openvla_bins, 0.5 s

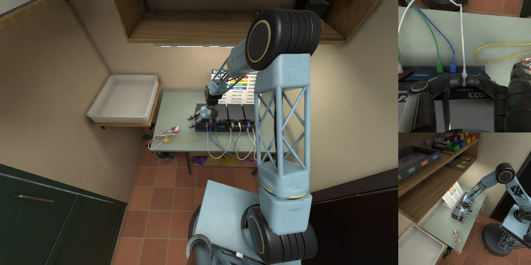R 53 -55 991, -9 60 80, -100 -7 -6, 3, tips 0 -15 157, 30 111 168, 0 11 160, -30 126 156. Base. Camera 898, 0 -55 -83

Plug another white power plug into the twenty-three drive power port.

128 128 128 128 128 128 10 128 115 135 128 124 130 128 148 141 128 128 128 128 128 128
